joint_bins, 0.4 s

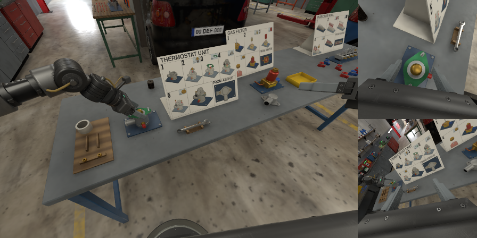R joints 59 114 -50 136 -23 10 -54, 418 -424 1188, 78 45 -43, 31 -88 -35, 78. L joints 88 34 -90 95 -54 0 -93, 611 112 971, 25 -52 -82, -90 -44 0, 78. Torso joints 735. Base. Head -7 48. Camera 127 -9 1429, 66 -8 -74, -12 -99 0

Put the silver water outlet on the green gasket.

94 79 169 96 65 85 133 181 140 132 134 141 112 126 157 181 128 128 128 128 128 128
